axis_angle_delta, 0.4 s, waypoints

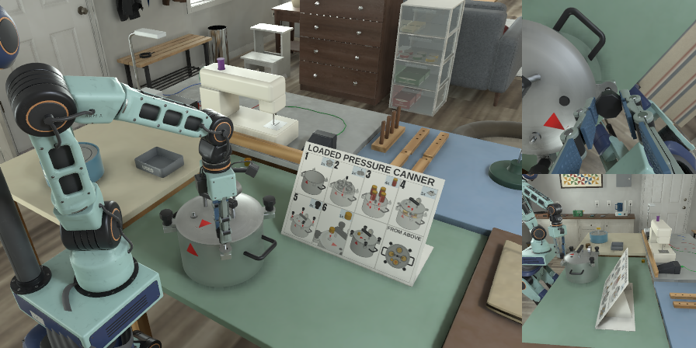R 257 -177 982, 0 1 -100, -58 -82 0, 34. Base. Camera -410 -775 1692, 69 49 -53, 56 -83 -4

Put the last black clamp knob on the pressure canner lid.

position: 0.1 0.0 -0.4; rotation: 0.02 0.36 -0.93 0.1; gripper: 2.4
base: 0.0 0.0 0.0
